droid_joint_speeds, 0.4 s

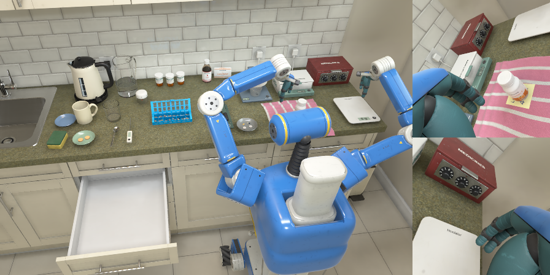R joints 116 107 -79 95 90 -94 35, 474 -490 447, 0 0 -100, 91 -41 0, 60, tips 15 9 125, 22 84 126, 4 84 125. L joints 135 52 -77 94 117 -75 39, 429 -67 496, 0 0 -100, -77 64 0, 71, tips 15 -4 124, 21 -90 125, 4 -90 125. Torso joints 354. Base. Camera -770 476 1364, 74 -11 -67, -14 -99 0

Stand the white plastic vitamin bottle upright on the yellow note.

done
